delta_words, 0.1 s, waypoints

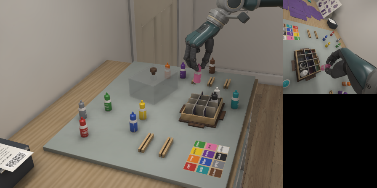R 165 445 979, -3 100 -2, -93 -3 -36, 11, tips 15 33 125, 24 59 125, 6 59 125, -10 42 57, -21 42 52. Base. Camera 596, -2 48 87, 100 5 0

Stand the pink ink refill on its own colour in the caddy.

R right 15 down 10 near 16 cw 1 close 11t501507498i499498500m500496498r500500500l500500500 B500500500
